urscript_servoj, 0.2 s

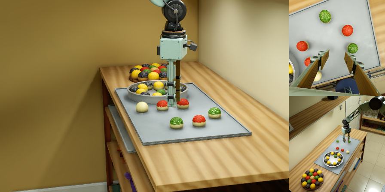R joints 6 58 78 1 44 20, 959 -99 103, 0 1 -100, -45 -90 -1, 63. Torso joints 274. Base. Camera 520 -1830 630, 18 94 -28, 98 -19 -2
servoj([0.1093, 1.0138, 1.3573, 0.0121, 0.7750, 0.3436])
rq_move(163)
set_torso([0.274])
set_base([0.000, 0.000, 0.0000])

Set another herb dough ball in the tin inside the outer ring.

servoj([0.1529, 1.0191, 1.3556, 0.0068, 0.7652, 0.1466])
set_base([0.000, 0.000, 0.0004])
